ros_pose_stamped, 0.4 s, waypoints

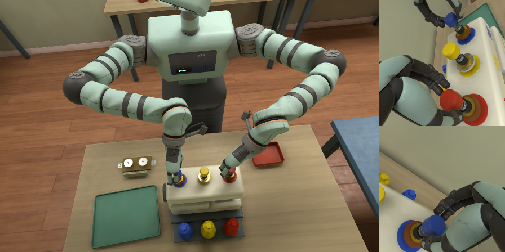R 566 -85 263, 0 1 -100, 95 -31 0, 33, tips 12 16 104, 20 62 105, 6 62 105. L 566 84 266, 1 1 -100, -53 85 1, 34, tips 13 -16 104, 20 -63 106, 5 -62 105. Base. Camera 817 -31 903, -55 -1 -83, 7 100 -6
right_pose: {position: {x: 0.5663, y: -0.0855, z: 0.2633}, orientation: {x: -0.810, y: -0.587, z: -0.002, w: 0.003}}
right_gripper: {position: 0.0334}
right_thumb: {thumb_x: 0.0124, thumb_y: 0.0163, thumb_z: 0.1044}
right_index: {index_x: 0.0196, index_y: 0.0621, index_z: 0.1053}
right_middle: {middle_x: 0.0057, middle_y: 0.0625, middle_z: 0.1052}
left_pose: {position: {x: 0.5664, y: 0.0836, z: 0.2660}, orientation: {x: -0.273, y: 0.962, z: 0.005, w: 0.004}}
left_gripper: {position: 0.0336}
left_thumb: {thumb_x: 0.0131, thumb_y: -0.0163, thumb_z: 0.1042}
left_index: {index_x: 0.0195, index_y: -0.0626, index_z: 0.1055}
left_middle: {middle_x: 0.0051, middle_y: -0.0623, middle_z: 0.1052}
base: {forward: 0.0000, left: 0.0000, turn_left: 0.000}

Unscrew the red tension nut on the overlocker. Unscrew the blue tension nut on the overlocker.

right_pose: {position: {x: 0.5664, y: -0.0855, z: 0.2640}, orientation: {x: -0.982, y: -0.190, z: 0.002, w: -0.003}}
right_gripper: {position: 0.0337}
right_thumb: {thumb_x: 0.0125, thumb_y: 0.0161, thumb_z: 0.1045}
right_index: {index_x: 0.0196, index_y: 0.0629, index_z: 0.1050}
right_middle: {middle_x: 0.0057, middle_y: 0.0624, middle_z: 0.1052}
left_pose: {position: {x: 0.5675, y: 0.0842, z: 0.2652}, orientation: {x: 0.160, y: 0.987, z: 0.002, w: -0.001}}
left_gripper: {position: 0.0344}
left_thumb: {thumb_x: 0.0132, thumb_y: -0.0161, thumb_z: 0.1042}
left_index: {index_x: 0.0192, index_y: -0.0632, index_z: 0.1057}
left_middle: {middle_x: 0.0051, middle_y: -0.0628, middle_z: 0.1055}
base: {forward: 0.0002, left: -0.0003, turn_left: 0.000}
